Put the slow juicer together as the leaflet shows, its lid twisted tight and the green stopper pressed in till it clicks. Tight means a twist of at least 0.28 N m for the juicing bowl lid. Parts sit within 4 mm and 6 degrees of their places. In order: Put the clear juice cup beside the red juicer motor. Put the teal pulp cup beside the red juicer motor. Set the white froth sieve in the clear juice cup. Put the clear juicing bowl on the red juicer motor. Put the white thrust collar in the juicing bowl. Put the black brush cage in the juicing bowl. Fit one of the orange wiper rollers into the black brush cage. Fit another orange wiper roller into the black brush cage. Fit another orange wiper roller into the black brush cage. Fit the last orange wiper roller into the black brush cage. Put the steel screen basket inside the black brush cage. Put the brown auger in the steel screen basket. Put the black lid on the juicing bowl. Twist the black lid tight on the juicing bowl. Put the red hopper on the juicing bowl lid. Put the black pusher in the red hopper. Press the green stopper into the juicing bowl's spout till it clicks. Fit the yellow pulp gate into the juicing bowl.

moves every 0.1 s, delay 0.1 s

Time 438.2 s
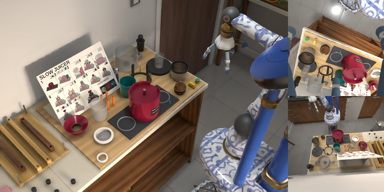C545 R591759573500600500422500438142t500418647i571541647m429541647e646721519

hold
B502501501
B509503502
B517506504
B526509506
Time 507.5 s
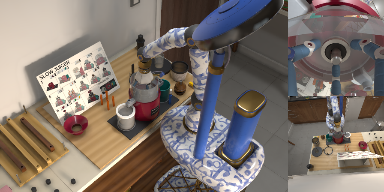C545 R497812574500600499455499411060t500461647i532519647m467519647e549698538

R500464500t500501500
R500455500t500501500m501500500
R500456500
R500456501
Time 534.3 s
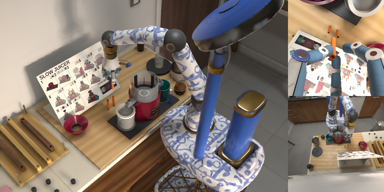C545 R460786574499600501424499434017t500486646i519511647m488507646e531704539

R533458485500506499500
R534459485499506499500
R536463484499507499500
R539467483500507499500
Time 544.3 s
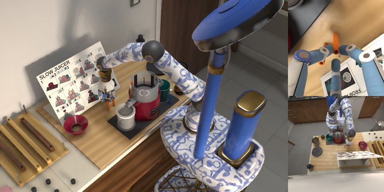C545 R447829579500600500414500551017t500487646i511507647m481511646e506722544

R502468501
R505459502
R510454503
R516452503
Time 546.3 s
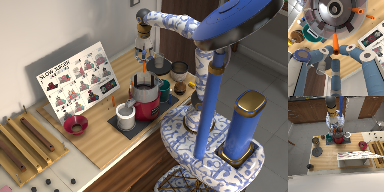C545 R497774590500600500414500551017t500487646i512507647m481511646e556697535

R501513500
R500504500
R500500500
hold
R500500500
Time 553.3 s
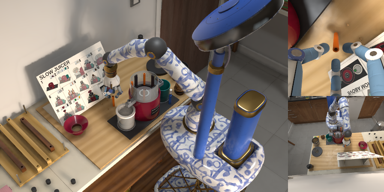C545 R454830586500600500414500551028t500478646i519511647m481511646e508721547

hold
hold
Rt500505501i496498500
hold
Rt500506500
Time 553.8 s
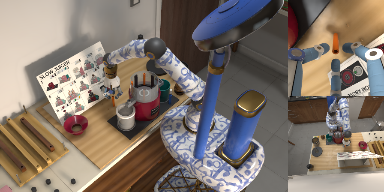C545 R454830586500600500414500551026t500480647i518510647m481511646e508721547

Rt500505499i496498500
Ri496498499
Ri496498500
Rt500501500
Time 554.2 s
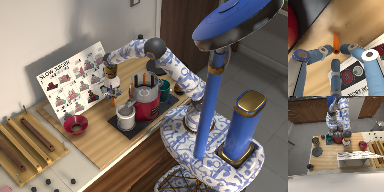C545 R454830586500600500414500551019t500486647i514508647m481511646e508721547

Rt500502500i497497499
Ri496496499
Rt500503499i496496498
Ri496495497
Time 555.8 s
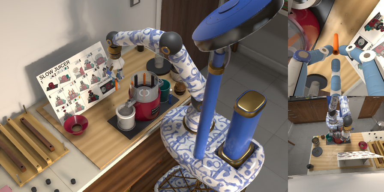C545 R463792584499600500440499580017t500486647i511507647m481511646e529705537

R524448496499528499500
R526449496500528500500
R532454494500529499500
R539460492499530499500
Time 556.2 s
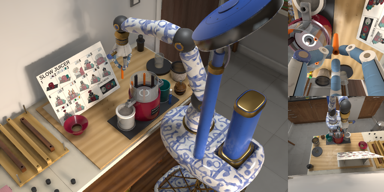C545 R474770582498600500477499597017t500486647i511507647m481511646e543699534

R546469492499530499500
R552478491500529499500
R554486490500527499500
R552493490499526499500
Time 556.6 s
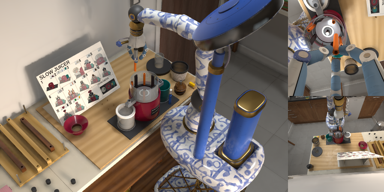C545 R494758578499600500519500598017t500486647i511507647m481511646e566696533

R546506492499523499500
R539520493500519499500
R525533495500513499500
R512540497e509501500
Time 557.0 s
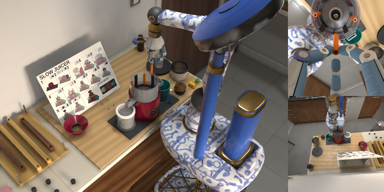C545 R512763574498600500548500588017t500486647i511507647m481511646e582698531

R504538499500502499500e500500503
R501529500
R501515500
hold
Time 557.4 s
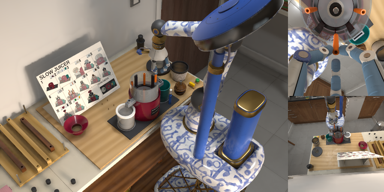C545 R514777573500600500551500586017t500486647i511507647m481511646e582698532

R500500500
hold
R500500500
R502503499499500499500
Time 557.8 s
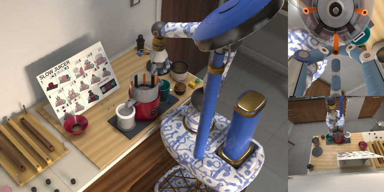C545 R514777573499600500551500586017t500486647i511507647m481511646e582698532

R504506498
R503508499
R501510500
R500512500
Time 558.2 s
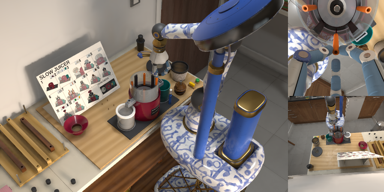C545 R515781573500600499551500586017t500486647i511507647m481511646e581698532

R500511500
R500506500
hold
hold
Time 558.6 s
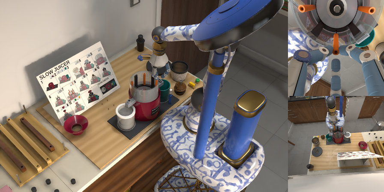C545 R515784573500600499551500586017t500486647i511507647m481511646e580698532

hold
R500508501
R500517501
R500521502
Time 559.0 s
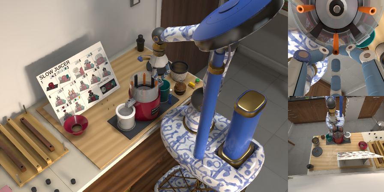C545 R515787573500600499551500586017t500486647i511507647m481511646e579698532

R501520502
R501515501
R500510500
hold
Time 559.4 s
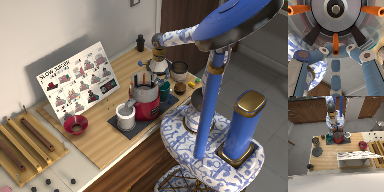C545 R515794574500600499551500586017t500486647i511507647m481511646e575697532

hold
R500500500
hold
Rt500495500i504502500
Rt500496499
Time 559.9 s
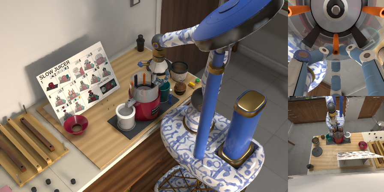C545 R515794574500600499551500586017t500486647i511507647m481511646e575697532

Rt500495499
Rt500496500i503502500
Rt500498501i501500500
Rt500500501
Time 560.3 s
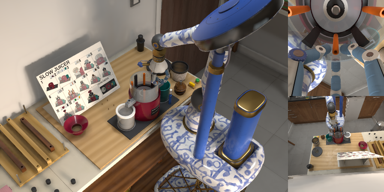C545 R515794574500600499551500586024t500480646i515509647m481511646e575697532

Ri499500500
hold
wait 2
R500486500
R500475500
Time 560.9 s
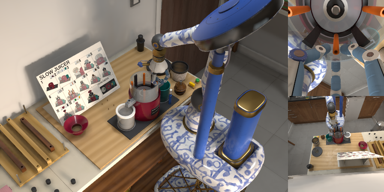C545 R515792574500600499551500586023t500481647i515509646m481511646e576697532

R501480500
R501493500500500499500
hold
hold
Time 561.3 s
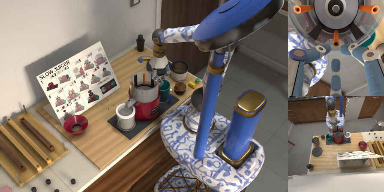C545 R515787574501600500551500586023t500481647i515509646m481511646e578697531

R501490501500501500500t500494500i507504500m498502500
R502481504500502500500t500489500i512506500m493505500
R507481512500506500500t500484499i516509500m488507500
R513489521500511500500t500483499i517509500m485508500e504501501
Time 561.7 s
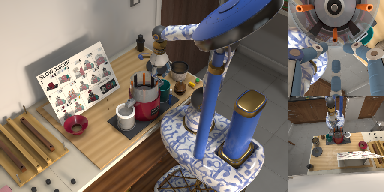C545 R516781576501600500554500584042t500470647i525514647m475515646e580698531

R519501530500516500500t500483500i516509500m484509500e498500502
R524512536500519500500t500483500i516509500m484509500
R526520540500521500500t500482500i516509500m484510500
R527525542501523499500t500482500i517510500m484510500
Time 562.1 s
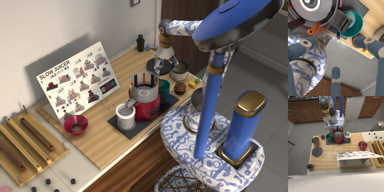C545 R526785590500600499574501567087t500448647i544525647m456525647e576697532

R527529542501525499500t500482500i516510500m484510500
R526532541501525500500t500482500i516509500m484509500
R526533542501524500500t500487500i513507499m487507499
R527533541501524499500t500491500m492504500
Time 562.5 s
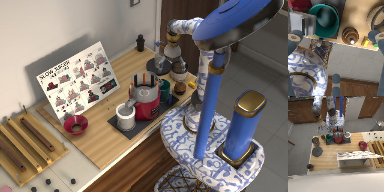C545 R537798607500600498593501537132t500425647i564537647m436537647e557697539

R527534541502525499500m496502500
R528534542502525500500t500499500
R527533541501524500500i501501500
R526532539501523500500
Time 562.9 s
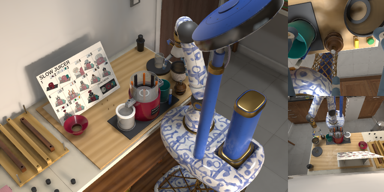C545 R549811623500600498600500502140t500422647i567539646m432539647e539705556

R521527531501519500500
R515519522502513500500
R507510511502507500500
hold
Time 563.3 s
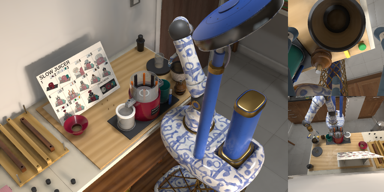C545 R555820633500600499598500482140t500422647i568539646m432539647e535712568

R500500500
hold
R500501500
R499507500
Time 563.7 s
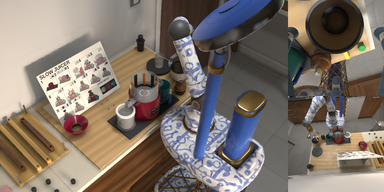C545 R555820633500600500598500481140t500422647i568539646m432539647e535712568

R499513499
R499517499
R499517500
R500512500
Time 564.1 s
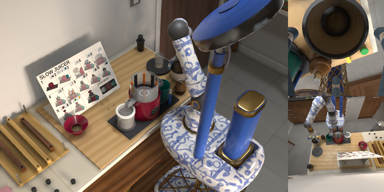C545 R555827633500600500598500482140t500422647i568539646m432539647e534715571

hold
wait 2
Rt500500499i497498500
Rt500501500i495497502
Rt500502500i494497501
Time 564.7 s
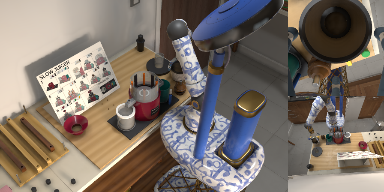C545 R555828633500600500598500482139t500422646i566538647m432539647e534715572

Rt500503500i495497501
hold
Rt500503500i496498500
Rt500503500
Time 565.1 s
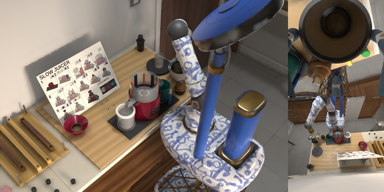C545 R555828633500600500598500481132t500426646i560535648m432539647e534715572

Rt500504500i497498500
Rt500504500i497497500
Rt500505501i497497500
Rt500506501
Rt500507501i497497500
R500498500t500507501
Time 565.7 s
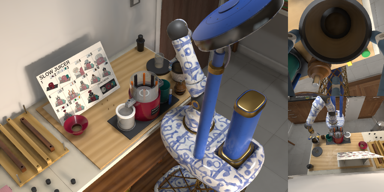C545 R555828633500600500598500482128t500430647i559535647m432539647e534715572

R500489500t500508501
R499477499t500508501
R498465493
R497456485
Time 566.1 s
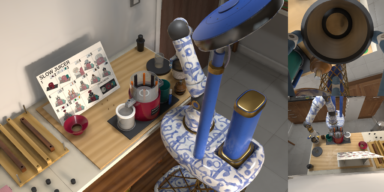C545 R555819632500600500598500482128t500433647i560537646m432539647e535711566

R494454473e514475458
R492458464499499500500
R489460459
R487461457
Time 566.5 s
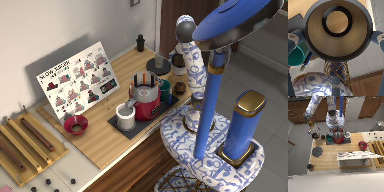C545 R551801619500600501598501482128t500433647i560537646m432539647e545700546

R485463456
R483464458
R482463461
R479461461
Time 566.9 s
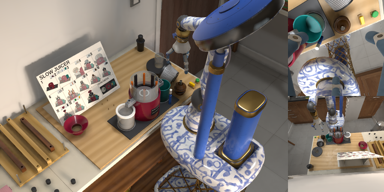C545 R544785602499600501598501482120t500439648i556532647m432539647e581698533

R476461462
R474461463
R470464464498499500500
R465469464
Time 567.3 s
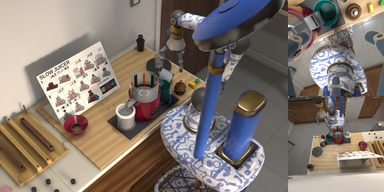C545 R533770587500600501598500483120t500439648i556532647m432539647e590700529

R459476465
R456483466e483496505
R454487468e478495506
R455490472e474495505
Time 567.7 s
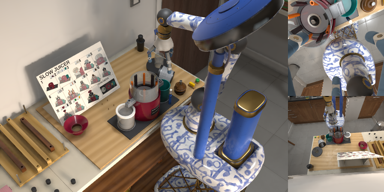C545 R515761573500600500599500483120t500439648i556532647m432539647e584699530

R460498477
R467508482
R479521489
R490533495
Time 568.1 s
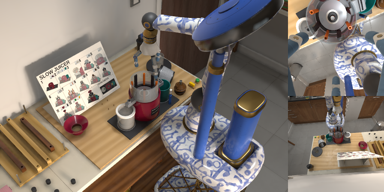C545 R501764566500600500599500483120t500439648i556532647m432539647e574697531

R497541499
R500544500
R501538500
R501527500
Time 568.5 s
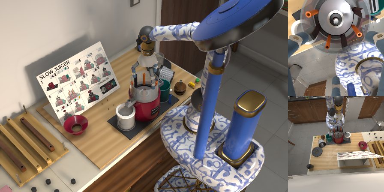C545 R501781566500600500599500483120t500439648i556532647m432539647e571697531

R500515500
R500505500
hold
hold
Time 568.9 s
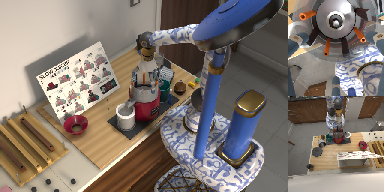C545 R501785566500600500599500483120t500439648i556532647m432539647e569697531

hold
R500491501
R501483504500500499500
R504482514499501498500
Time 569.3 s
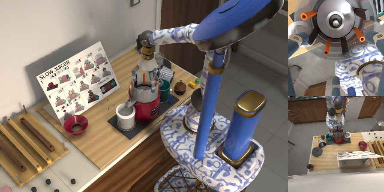C545 R501782566500600500599500483120t500439648i556532647m432539647e570697531

R506488524499501497500
R508497535499502495500
R510505542498503494500
R512509549498504493500
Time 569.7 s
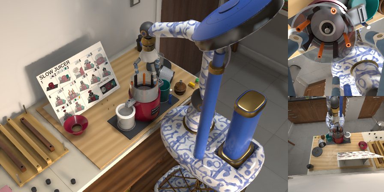C545 R505780579506600497598493480120t500439648i556532647m432539647e563696533

R513511552498504492500
R513514551499504492500
R513518551499504492500
R512522549499503492500e453516525
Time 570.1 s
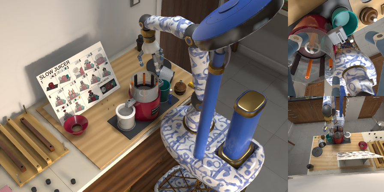C545 R511785601517598492595481475120t500439648i556532647m432539647e544700541

R512527547499503492500e454521528
R511532544500504492500
R511535542500504493500
R511535542499503493500
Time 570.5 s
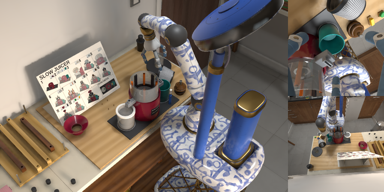C545 R517798619528595488591470471120t500439648i556532647m432539647e526710555

R510536541499503493500
R508539536500503493500
R507540528501502495500
R504535517501501497500
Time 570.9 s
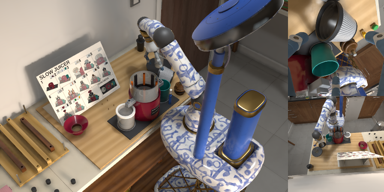C545 R521814634536592485586461468120t500439648i556532647m432539647e517725570

R502526507
R500514501
hold
hold
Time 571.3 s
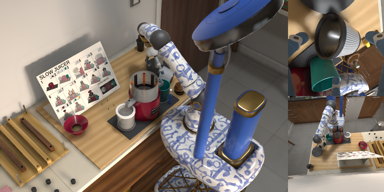C545 R522821636537592485586460467120t500439648i556532647m432539647e515729573

hold
Rt500512501i504503500
R500500500t500515501
Rt500515500
Rt500513499i503502500
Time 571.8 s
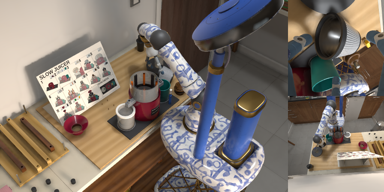C545 R522821636537592486586460467114t500451649i559534647m432539647e515729573

Rt500510499i503502500
Rt500508498i503502500
Rt500506498i503502500
Ri503502500
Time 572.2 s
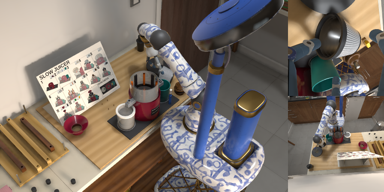C545 R522821636537592486586460467109t500463647i562536647m432539647e515729573

Ri503502500
Ri504502500
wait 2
R499513500t500499501
R499526500
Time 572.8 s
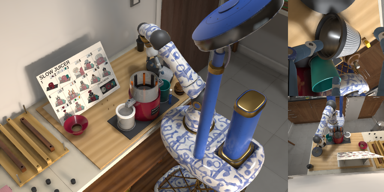C545 R522821636537592486586460467111t500466646i568539647m432539647e514730573

R499530500
R500525500
R500522500t500501499
R500521500
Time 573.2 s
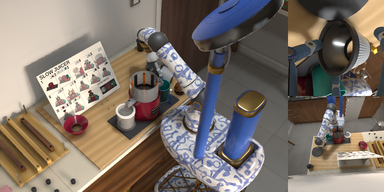C545 R521833636537592485586460467112t500465647i568539647m432539647e512735576

R500519500
R501515499
R500508500
hold
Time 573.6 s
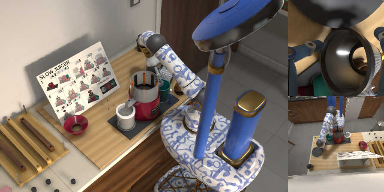C545 R521840636537592485586460467111t500466646i568539647m432539647e511738578

R500500500
hold
Ri499499499m503499500
Ri494497501m507496502
Ri494496502m507496502
Ri493496501m507496501
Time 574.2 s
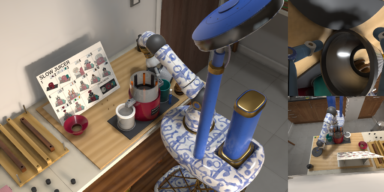C545 R521840636537592486586460467105t500466646i565537647m437537648e511738578

Ri494497501
Ri495497500m504497500
Rt500499501i495497500m504497500
Rt500498501m504497500
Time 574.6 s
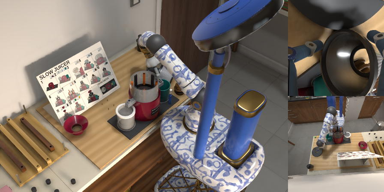C545 R521840636537592486586460467093t500465646i556532648m444532648e511738578

Ri496498500m504498500
Ri495498499m505498499
Ri495498500
Rm505499500
hold
